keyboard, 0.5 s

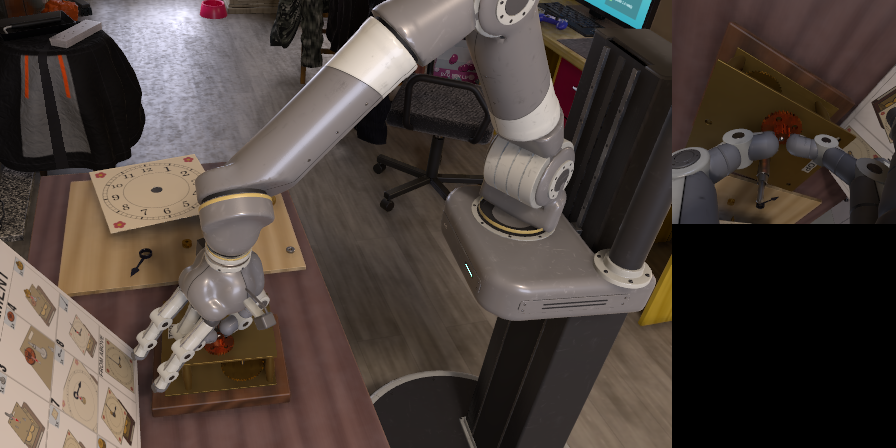R -127 709 668, -13 98 13, -76 -2 -65, 7, tips 0 -18 158, 30 109 169, 0 12 160, -30 109 169. Base. Camera 1640, 4 59 81, 100 -7 0

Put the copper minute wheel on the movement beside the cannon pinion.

> f3 z7 thumb 0 -7 1 middle 0 7 1
